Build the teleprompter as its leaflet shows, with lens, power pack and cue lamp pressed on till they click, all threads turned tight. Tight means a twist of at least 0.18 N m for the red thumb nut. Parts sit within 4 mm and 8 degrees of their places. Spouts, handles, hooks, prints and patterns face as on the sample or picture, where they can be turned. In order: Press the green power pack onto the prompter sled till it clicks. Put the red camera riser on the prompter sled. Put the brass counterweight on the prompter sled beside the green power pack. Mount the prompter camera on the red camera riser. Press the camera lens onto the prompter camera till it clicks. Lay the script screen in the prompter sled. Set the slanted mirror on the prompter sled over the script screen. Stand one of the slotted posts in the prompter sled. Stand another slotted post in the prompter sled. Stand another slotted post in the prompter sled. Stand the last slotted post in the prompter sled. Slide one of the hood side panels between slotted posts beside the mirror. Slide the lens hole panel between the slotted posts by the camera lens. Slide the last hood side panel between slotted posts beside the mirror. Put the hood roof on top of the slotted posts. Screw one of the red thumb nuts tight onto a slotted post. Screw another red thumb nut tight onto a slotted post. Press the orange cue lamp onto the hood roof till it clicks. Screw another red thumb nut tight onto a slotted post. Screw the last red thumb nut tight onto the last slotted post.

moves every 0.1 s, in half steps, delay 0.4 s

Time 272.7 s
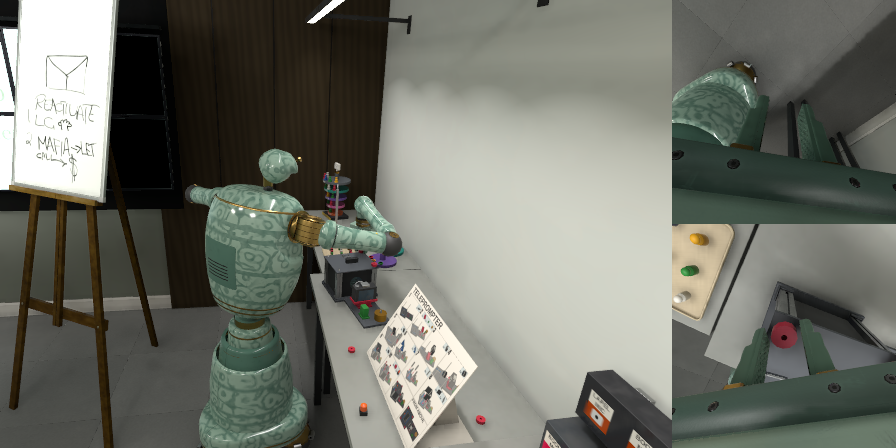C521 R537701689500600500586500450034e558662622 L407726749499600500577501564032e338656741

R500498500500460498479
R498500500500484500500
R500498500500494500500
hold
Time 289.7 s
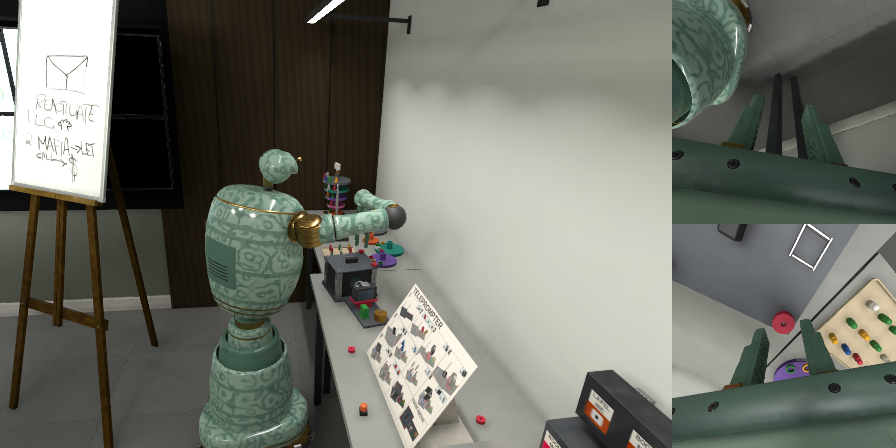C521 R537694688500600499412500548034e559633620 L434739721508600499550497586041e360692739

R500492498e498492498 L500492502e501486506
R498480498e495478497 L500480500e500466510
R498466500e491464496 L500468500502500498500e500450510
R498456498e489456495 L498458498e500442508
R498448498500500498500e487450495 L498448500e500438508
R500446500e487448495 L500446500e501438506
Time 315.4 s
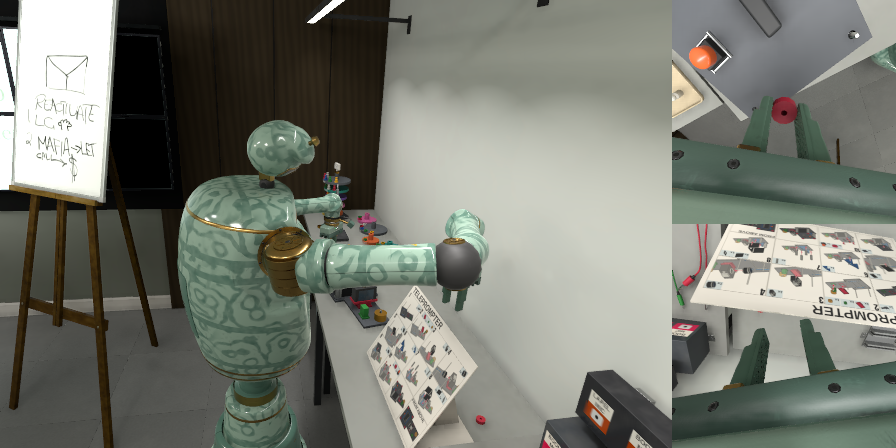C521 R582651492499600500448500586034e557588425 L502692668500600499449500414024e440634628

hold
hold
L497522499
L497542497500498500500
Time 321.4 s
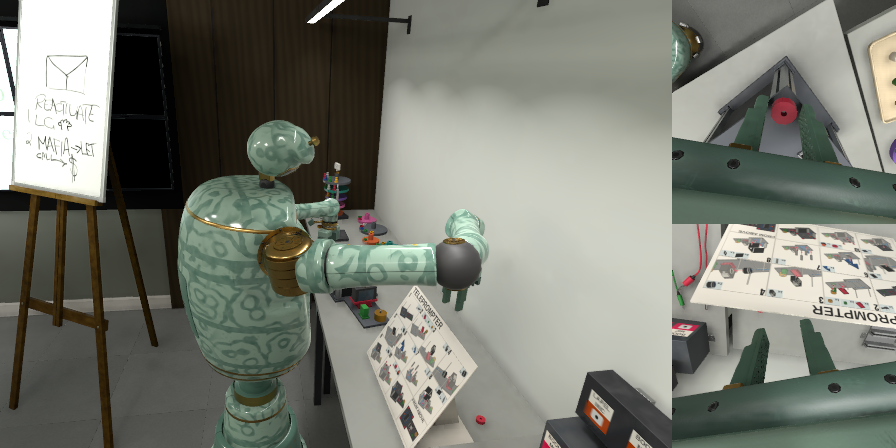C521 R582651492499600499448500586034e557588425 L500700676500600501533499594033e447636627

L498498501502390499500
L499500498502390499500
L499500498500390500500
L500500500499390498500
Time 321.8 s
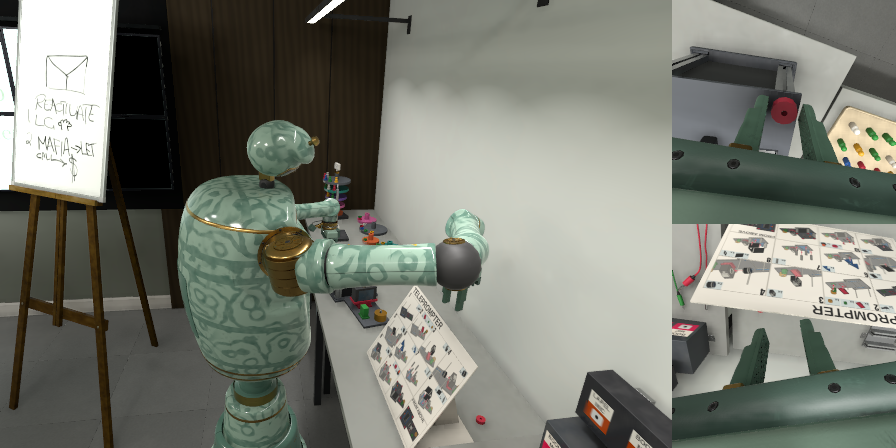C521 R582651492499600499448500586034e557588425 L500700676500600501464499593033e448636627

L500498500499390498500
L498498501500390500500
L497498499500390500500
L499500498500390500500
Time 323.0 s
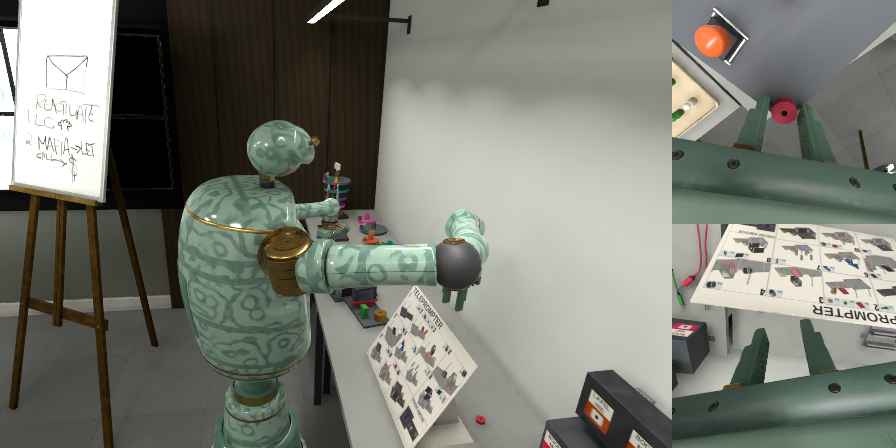C521 R582651492499600499448500586034e557588425 L500700676500600500435500424024e448636627

hold
L499500498500544500500
L499500498500590500500
L499500498500610500500
L499500498500612500500
L499500498500614500500
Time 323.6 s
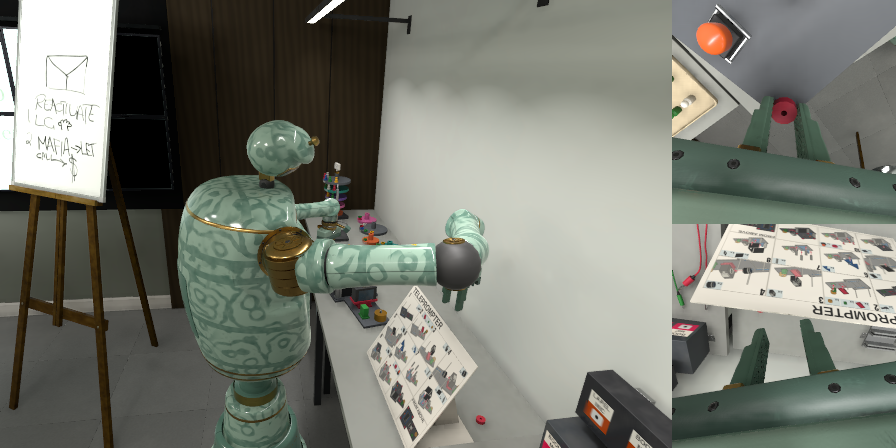C521 R582651492499600499448500586034e557588425 L500700676500600500436500423024e448636627

L499500498500614500500
L499500498500612500500
L499500498500612500500
L499500498500614500500
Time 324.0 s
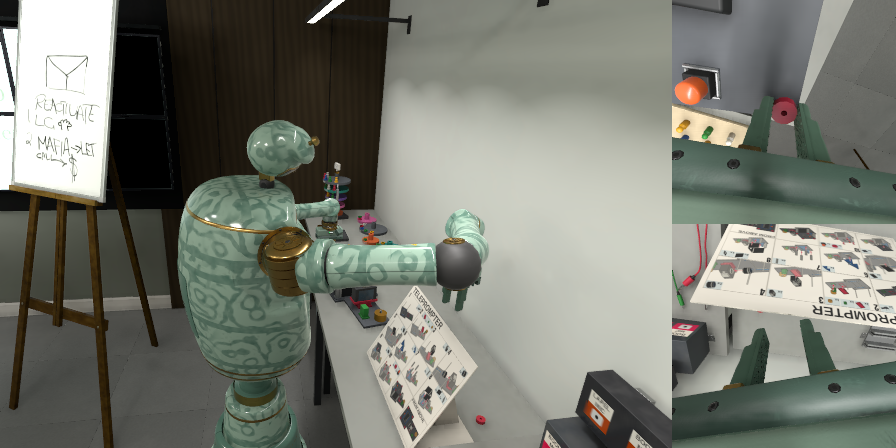C521 R582651492499600499448500586034e557588425 L500700676500600501402500482024e447636627

L499500498500614500500
L499500498500614500500
L499500498500612500500
L499500498500612500500
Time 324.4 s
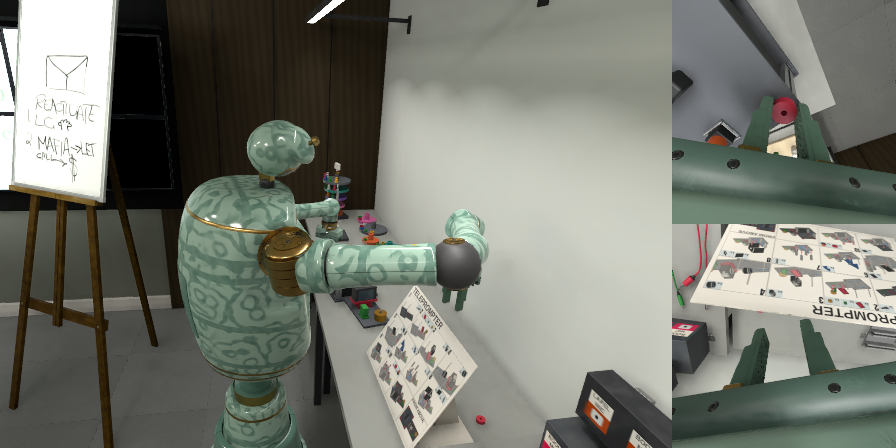C521 R582651492499600499448500586034e557588425 L500700676500600501420499559024e447636627

L499500498500612500500
L499500498501612502500
L499500498501612502500
L499500498501612502500
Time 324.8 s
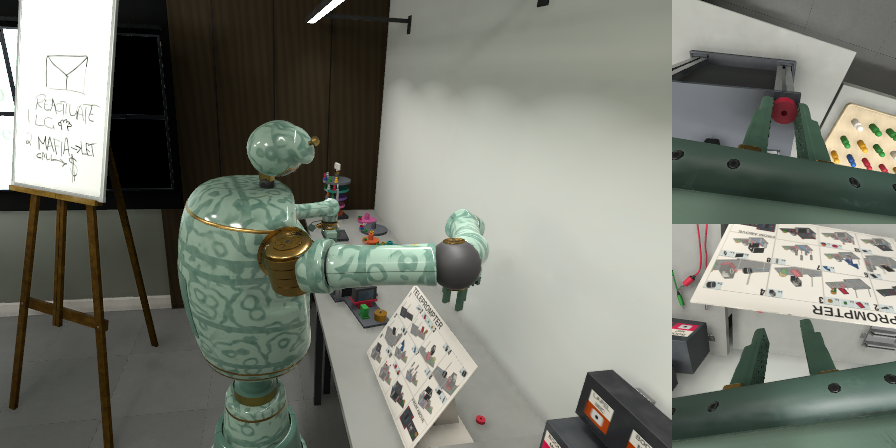C521 R582651492499600499448500586034e557588425 L500700676500600501488499599024e447636627

L500500500500612500500
L498500501500612500500
L498500501501610502500
L500500500501612502500
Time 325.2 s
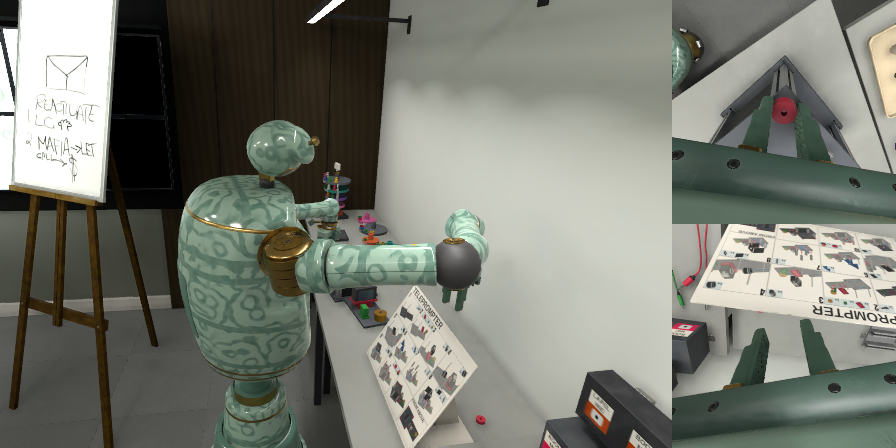C521 R582651492499600499448500586034e557588425 L500700676500600501571499570024e447636627

L500500500501610502500
L500500500501610502500
L500500500501612502500
L500500500501612502500
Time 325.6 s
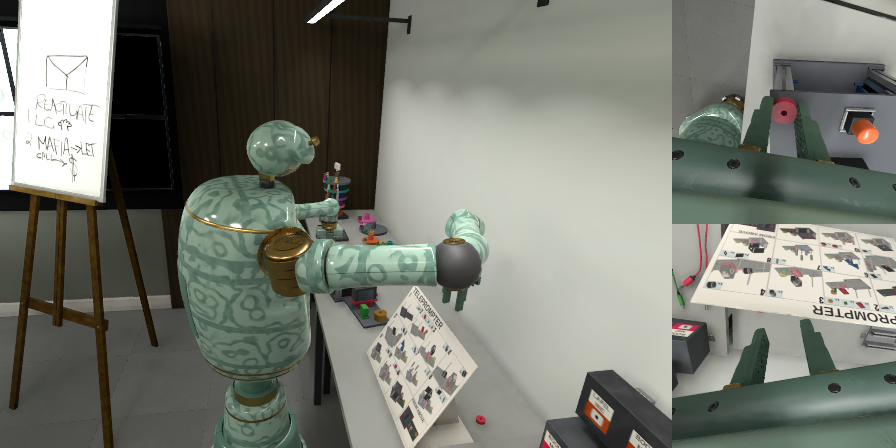C521 R582651492499600500448500586034e557588425 L500700676501600501600499506024e447636627

L500500500501604502510
L500500500501570502500
L500498500502524499500
L497498499502464499500
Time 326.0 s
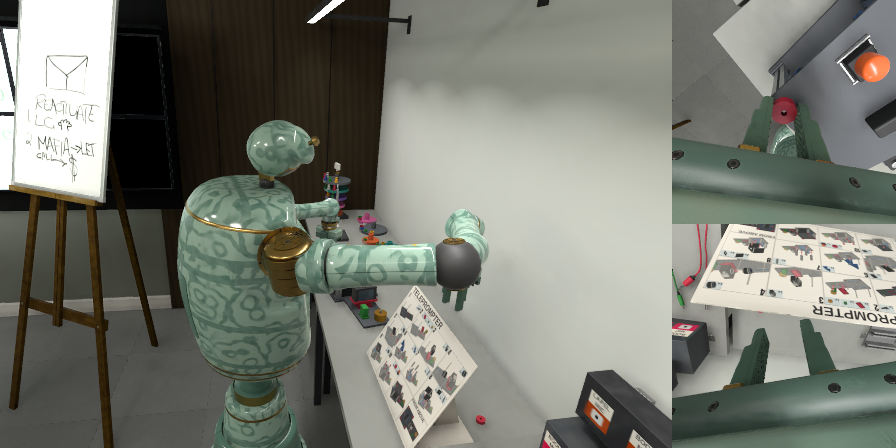C521 R582651492499600500448500586034e557588425 L500700676500600500566500425024e447636627

L497498499500418500500
L498500501500396500500
L500500500500390500500
L500500500500390500500
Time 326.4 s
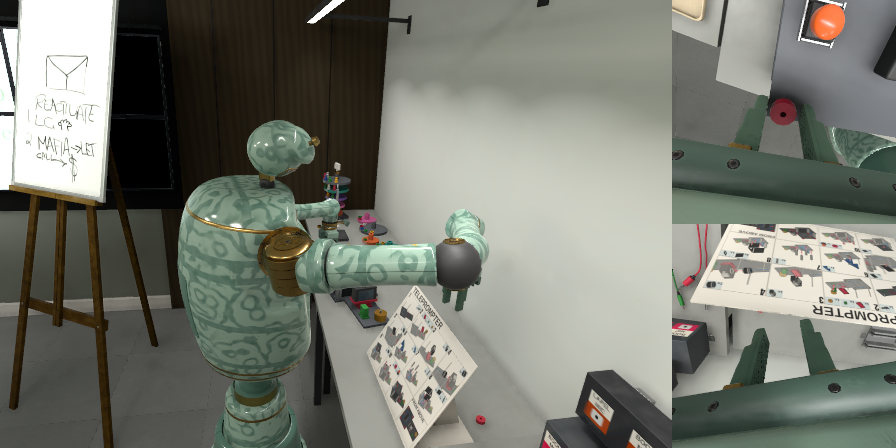C521 R582651492499600499448500586034e557588425 L501700676500600501531501405034e448636627

L499498498500390500500
L499498498500392500500
L498498501500394500500
L498500501500392500500
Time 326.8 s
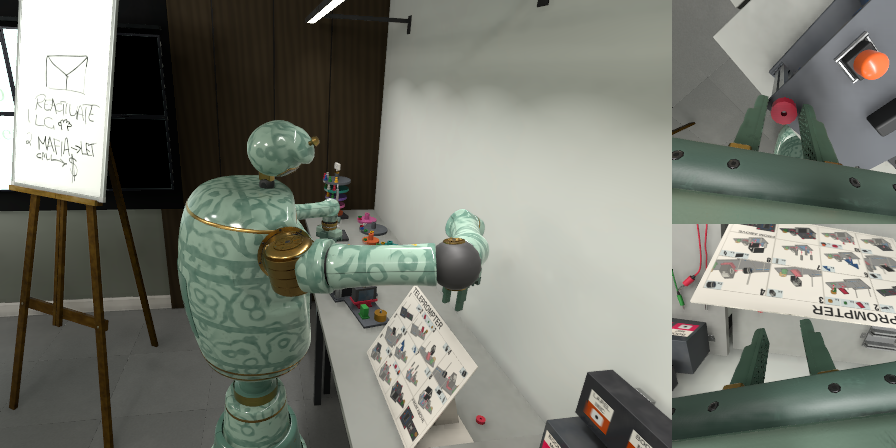C521 R582651492499600499448500586034e557588425 L500700676500600501584501445034e447636627

L500500500500390500500
L500500500500390500500
L500498500500392500500
L499498498500392500500
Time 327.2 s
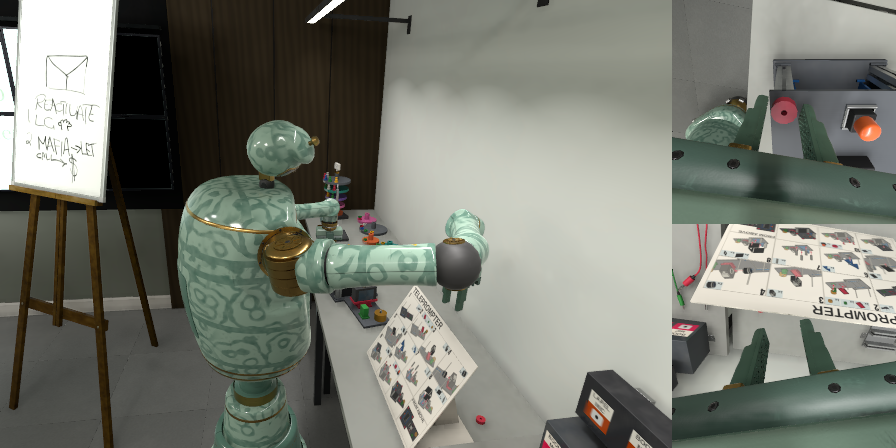C521 R582651492499600499448500586034e557588425 L500700676500600501598500521034e447636627

L499498498500392500500
L498498501500392500500
L498500501500392500500
L500500500500392500500
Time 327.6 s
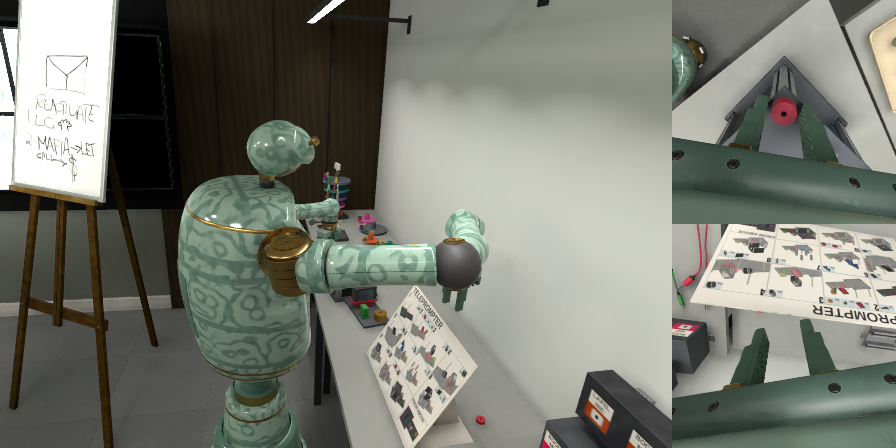C521 R582651492499600499448500586034e557588425 L500701676500600501553500585034e448636627

L499500498500392500500
L499498498500390500500
L500498500500390500500
L500498500500392500500
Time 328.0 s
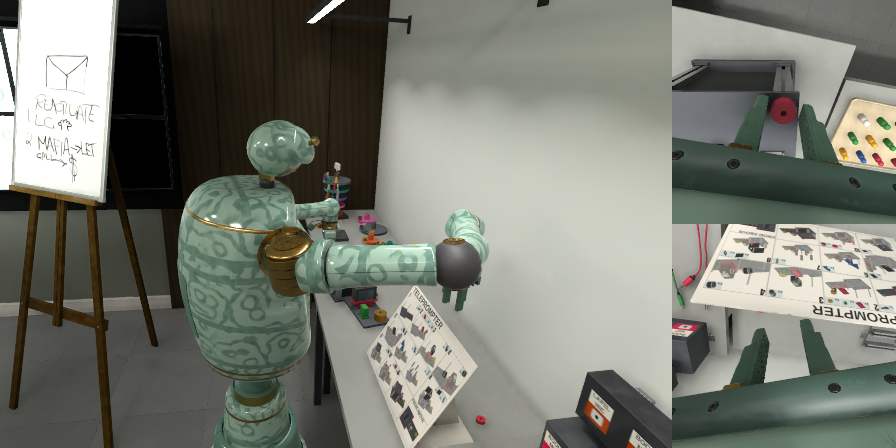C521 R582651492499600499448500586034e557588425 L500700676500600501478499597034e447636627

L499500498500398500500
L499500498500426500500
L498498501500460500479
L498498501500484500500
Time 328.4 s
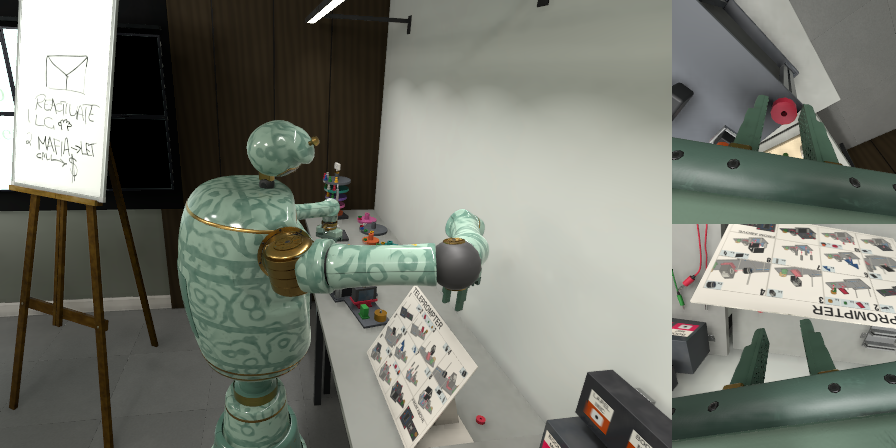C521 R582651492499600499448500586034e557588425 L500700676500600501410500544034e448636627

L500498500502494499500
hold
hold
hold
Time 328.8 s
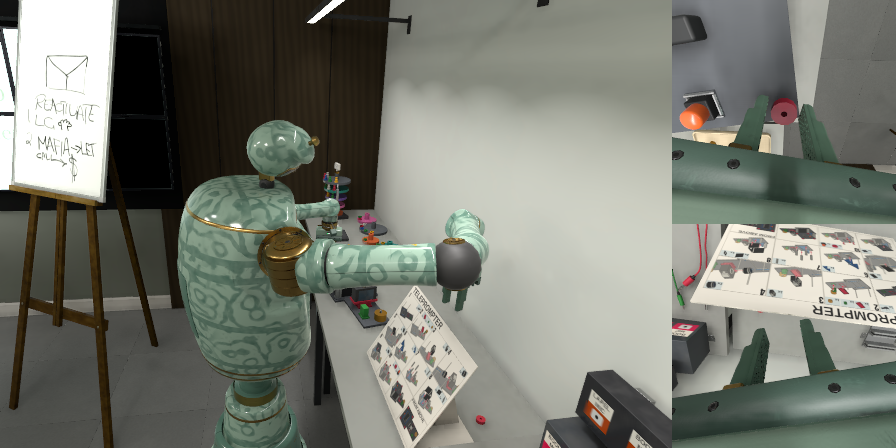C521 R582651492499600499448500586034e557588425 L500700676500600500400500500031e448636627

hold
L500498500500544500500
L500498500500590500500
L500498500500608500500
L500498500500610500500
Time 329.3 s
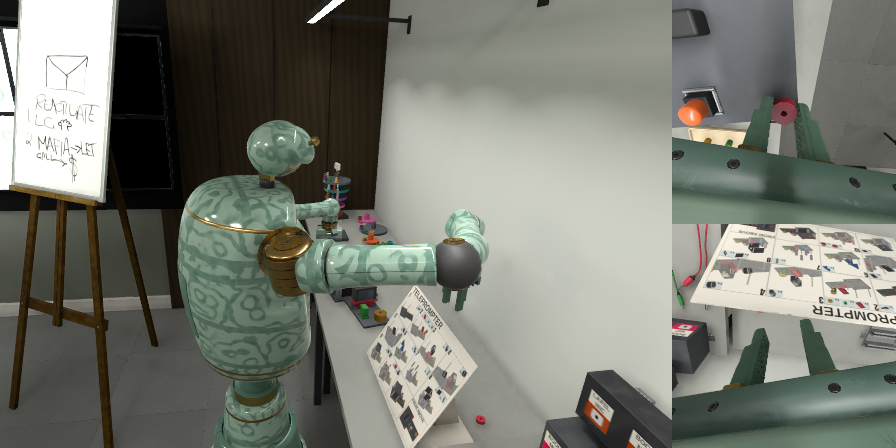C521 R582651492499600499448500586034e557588425 L500700676500600501400500498024e447636627

L500498500500610500500
L500498500500610500500
L500498500500610500500
L500498500500610500500
